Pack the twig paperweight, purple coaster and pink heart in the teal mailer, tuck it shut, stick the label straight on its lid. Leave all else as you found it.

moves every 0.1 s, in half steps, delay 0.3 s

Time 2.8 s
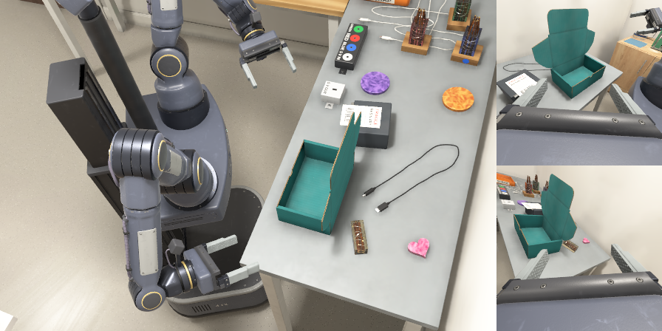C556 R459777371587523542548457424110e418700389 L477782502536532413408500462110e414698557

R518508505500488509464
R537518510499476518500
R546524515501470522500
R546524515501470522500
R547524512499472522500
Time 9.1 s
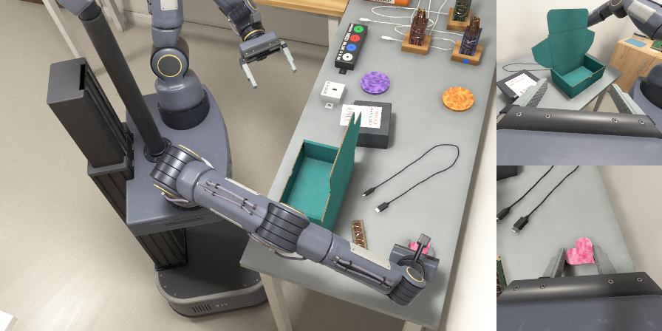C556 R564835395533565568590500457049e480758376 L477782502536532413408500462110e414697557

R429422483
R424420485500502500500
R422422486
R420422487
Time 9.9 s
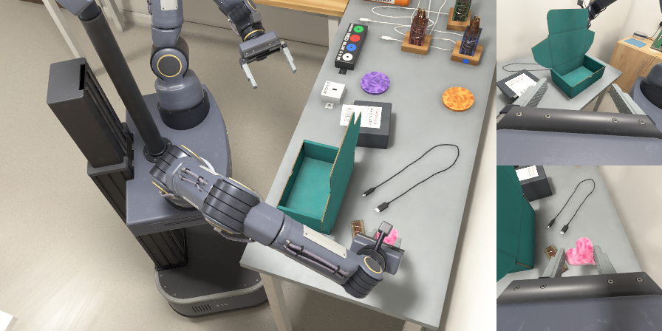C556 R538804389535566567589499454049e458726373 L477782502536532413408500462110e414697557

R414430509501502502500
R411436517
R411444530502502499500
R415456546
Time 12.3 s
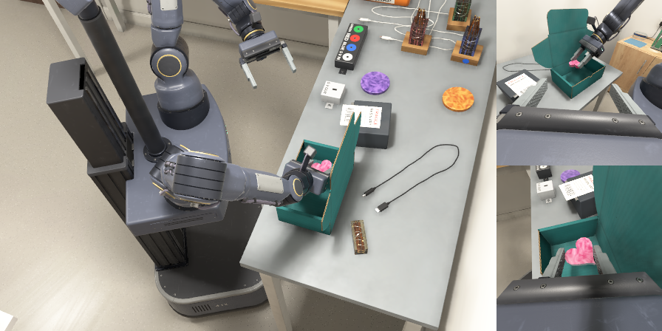C556 R505813446540564566585500448049e445711381 L477782502536532413408500462110e414698557

R515562524
R510558524
R510554522
R510542518
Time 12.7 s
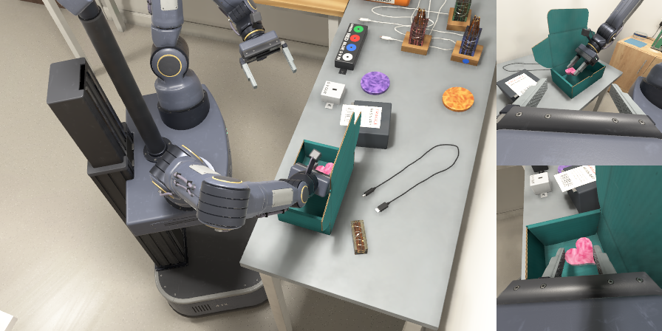C556 R508826451540564566585500448049e457728371 L477782502536532413408500462110e414698557

R507526510
R502512504
hold
hold
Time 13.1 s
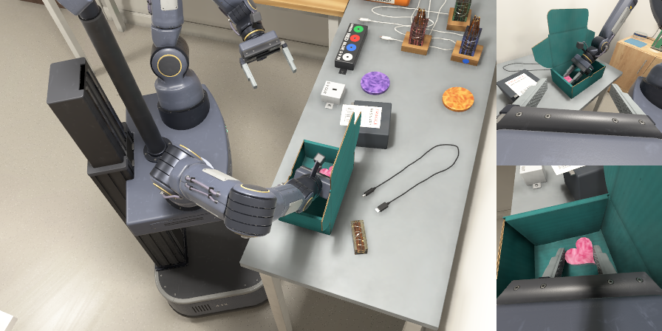C556 R511835455540564566586500448049e467734375 L477782502536532413408500462110e414698557

hold
R498498501500500500510
hold
hold
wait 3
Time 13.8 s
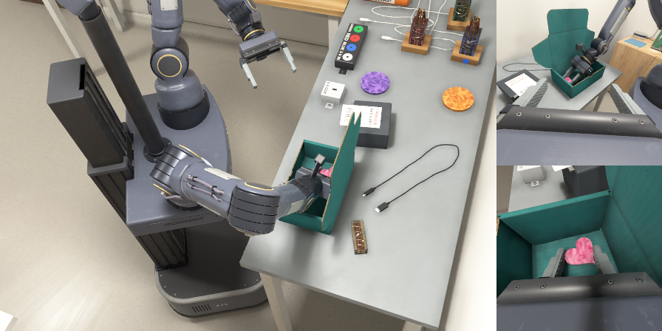C556 R511836455540564566585500448049e468735376 L477782502536532413408500462110e414698557

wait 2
R491472489
R484442479
R483432475e428462470
R483434475
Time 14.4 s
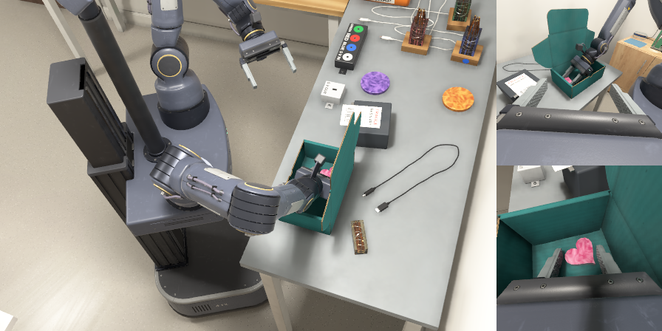C556 R511836455540564566585500448059e468735376 L477782502536532413408500462110e414698557

R480434478
R474432485500500500500
R466430497
R460434509
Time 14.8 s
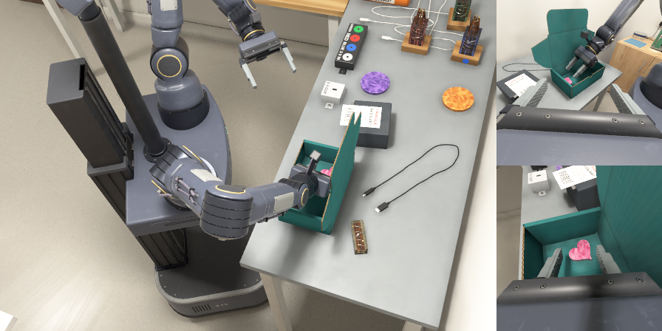C556 R508823450540564565585500448059e454724372 L477782502536532413408500462110e414698557

R472458510
hold
hold
R500500500
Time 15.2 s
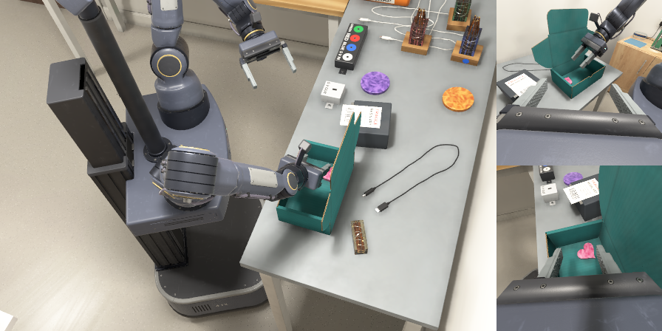C556 R500807449540564565585500448059e438705385 L477782502536532413408500462110e414698557

hold
hold
B498499495
B492496482
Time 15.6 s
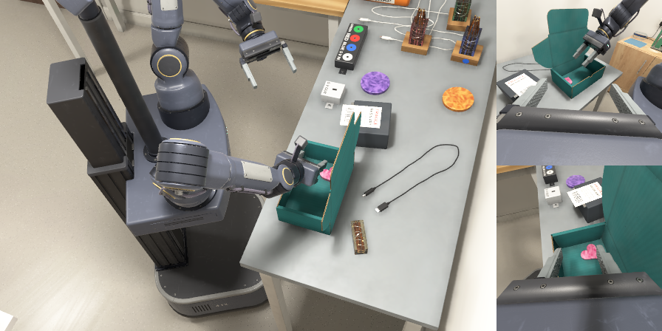C556 R500806449540564565585500448059e438705385 L477782502536532413408500462110e414698557

B483492465
B475489450
B472488442
B472488442
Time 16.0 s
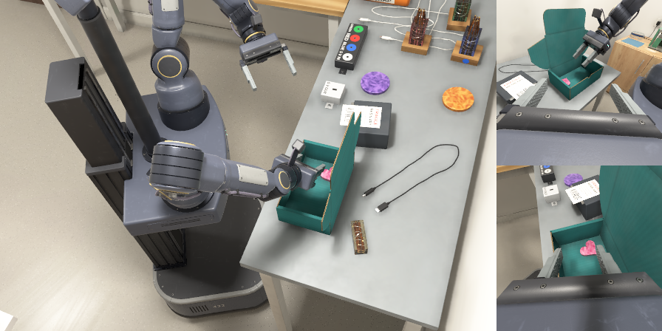C556 R495806442543565563582500443059e429705381 L476783496531532411406499467110e415698554

B476489449
B482492462
B490496479
hold
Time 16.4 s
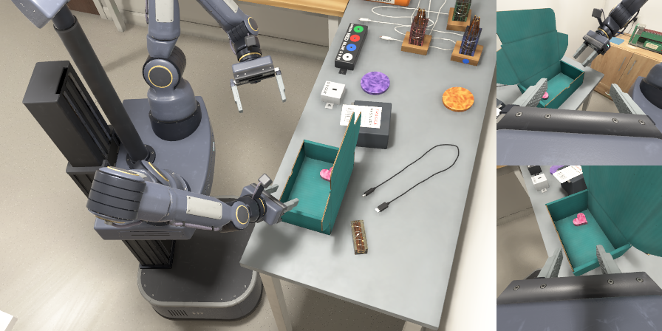C556 R478806420553564556573500431059e408705372 L467782476517532407402500481110e416698545

hold
hold
hold
hold
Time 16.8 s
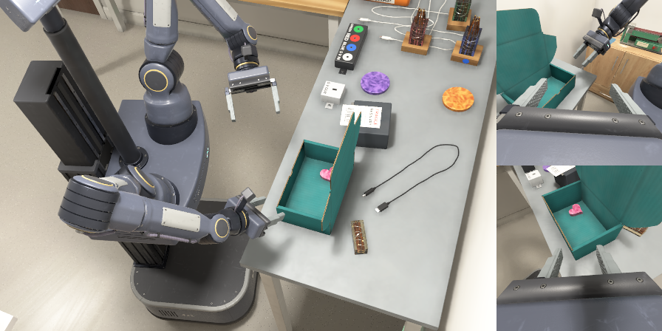C556 R472806414556564553569500428059e395705368 L464782470512532406401500487110e417698540

hold
L502500504502498499500
L515508513509486500500
L531516526518476501500
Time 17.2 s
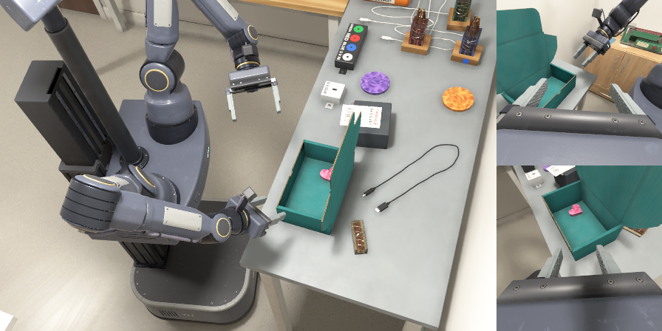C556 R472806414555564553569500428059e396705368 L464782471512532406401500487110e417698540

L538520532522470499500
L541520534524468500500
L543522538525470502500
L544520540522470501500
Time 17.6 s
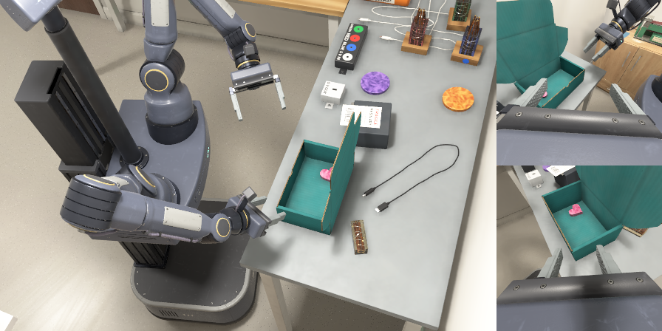C556 R472806414556564553569500428059e396705368 L470786475526542413404502472110e412697541

L544522540522468501500
L544524542521468504500
L548524545521468504500
L549524546521468504500
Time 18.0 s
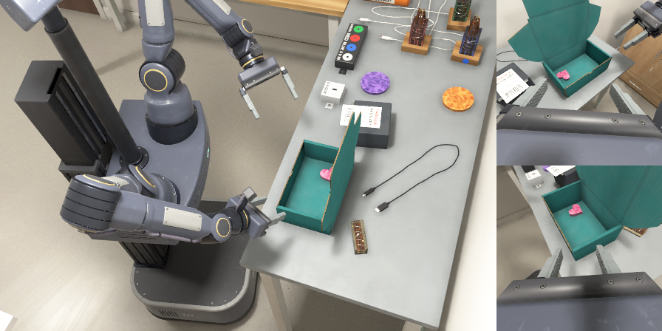C556 R472806414555564553569500428059e396705368 L479790482542555428412506453110e409696541

L552526549520468506500
L556528554520468506500
L560530559518468507500
L567532563517466508500
